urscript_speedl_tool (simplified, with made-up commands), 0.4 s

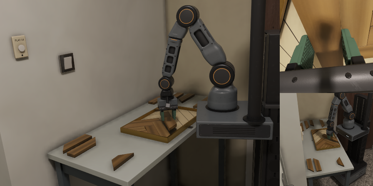R 112 537 1420, 1 100 0, -99 1 -12, 48. Base. Camera 602, -2 27 96, 100 7 0

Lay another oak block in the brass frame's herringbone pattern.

speedl(in_tool([-0.006, -0.004, 0.015, -0.01, -0.01, -0.07]), a=5)
rq_move(151)
set_base([0.000, 0.000, 0.000])
